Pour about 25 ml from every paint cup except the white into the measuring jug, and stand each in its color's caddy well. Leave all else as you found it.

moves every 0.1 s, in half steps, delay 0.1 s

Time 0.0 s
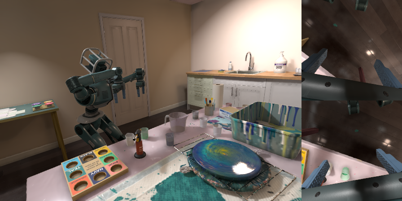C516 R438579535500600500530500595110e383536485 L472589610499600500529500596110e467544684

hold
R500496500 L500496500
R500488500e500488500 L500488500e500488500
R500474500e500474500 L500474500e500474500
R500464500e500462500 L500464500e500462500
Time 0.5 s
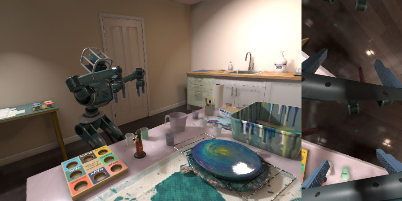C516 R438576535500600500530500595110e383534485 L472585610499600500529500596110e467541684

R500454500e500456500 L500454500e500456500
R500446500e501452503 L500446500e498452499
R500452500e502456501 L500452500e500456500
R500458500e500458500 L500458500e500458500
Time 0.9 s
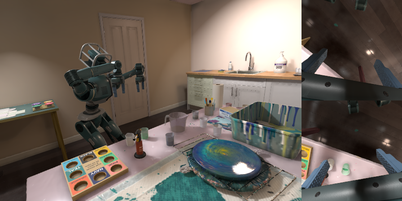C516 R438565535500600500530500595110e383524486 L472575610499600500529500596110e467531683

R500460500e500458500 L500458500e500458500
R500458500e500458500 L500458500e500458500
R500458500e500458500 L500458500e500458500
R500458500e500458500 L500460500e500458500
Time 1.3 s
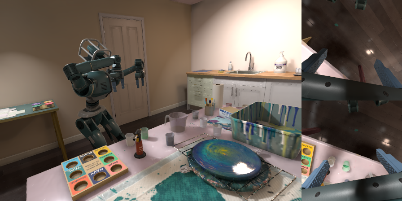C516 R438556535500600500530500595110e383515486 L472566610499600500529500596110e467522683

R500458500e500458500 L500460500e500458500
R500458500e500458500 L500458500e500458500
R500460500e500460500 L500460500e500460500
R500462500e500462500 L500462500e500462500
